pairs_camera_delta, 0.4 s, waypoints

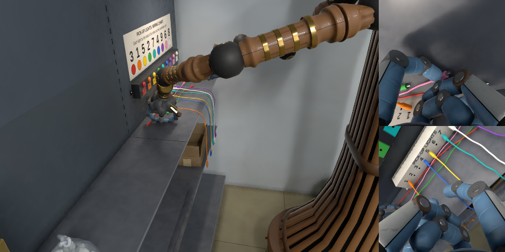R 65 -254 1497, -65 50 58, 67 74 11, 0, tips 0 26 138, 18 -1 177, 0 -23 90, -21 -1 180. L -138 -18 1401, -13 68 72, -5 73 -69, 0, tips 0 -28 136, 13 0 157, 0 22 88, -14 0 158. Base. Camera 1641, -5 -88 -48

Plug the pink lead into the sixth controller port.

R: position x=+0 y=+0 z=+0 thumb thumb_x=+0 thumb_y=+1 thumb_z=-2 index index_x=+0 index_y=+0 index_z=+0 middle middle_x=+0 middle_y=+0 middle_z=+2 ring ring_x=-1 ring_y=+1 ring_z=+0 | L: position x=+0 y=-2 z=-1 rotation rx=+0.0 ry=+0.0 rz=+0.1 thumb thumb_x=+0 thumb_y=-4 thumb_z=-7 index index_x=-3 index_y=+1 index_z=-3 middle middle_x=+0 middle_y=+0 middle_z=+5 ring ring_x=+3 ring_y=+0 ring_z=-3
